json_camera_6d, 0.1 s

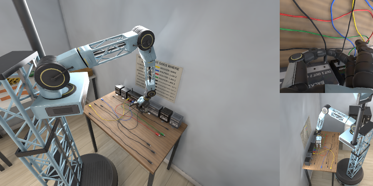R -4 173 1257, -34 70 63, -74 -61 27, 0, tips 0 -13 158, 30 98 175, 0 8 160, -30 94 176. Base. Camera 881, 5 -83 -55
{"arm": {"position": [-0.004, 0.173, 1.257], "rotation": [-0.578, 0.371, -0.727, -0.739, -0.615, 0.275], "gripper": 0.000, "thumb": [0.000, -0.013, 0.158], "index": [0.030, 0.098, 0.175], "middle": [0.000, 0.008, 0.160], "ring": [-0.030, 0.094, 0.176]}, "base": [0.000, 0.000, 0.000]}

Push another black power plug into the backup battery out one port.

{"arm": {"position": [0.010, 0.169, 1.275], "rotation": [-0.570, 0.374, -0.732, -0.746, -0.609, 0.270], "gripper": 0.000, "thumb": [0.000, -0.008, 0.156], "index": [0.030, 0.097, 0.176], "middle": [0.000, 0.000, 0.156], "ring": [-0.030, 0.094, 0.176]}, "base": [0.000, 0.000, 0.000]}
